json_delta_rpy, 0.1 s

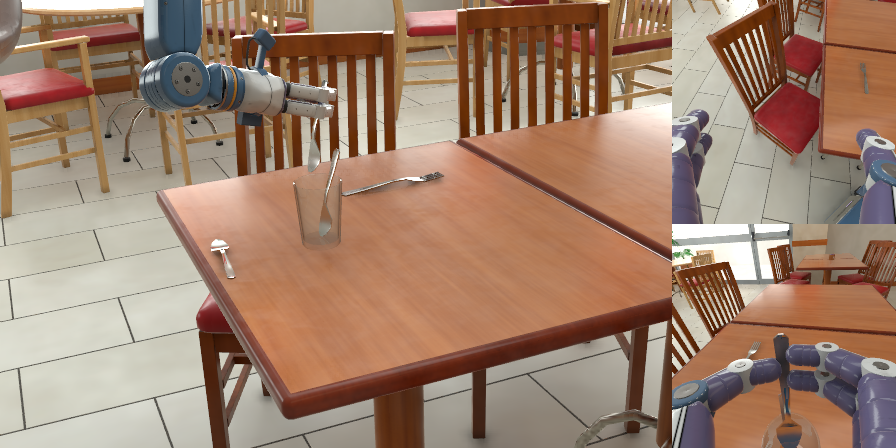R 512 -316 967, 82 -50 -27, -52 -85 -1, 3, tips 0 -11 128, 12 10 130, -12 10 130. L 637 234 1113, 61 -45 -65, -61 -79 -1, 126, tips 0 75 145, 12 -74 147, -12 -74 147. Camera -619 -856 1289, 84 39 -38, 41 -91 -5

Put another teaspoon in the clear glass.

{"right": {"grip": 0.00}}
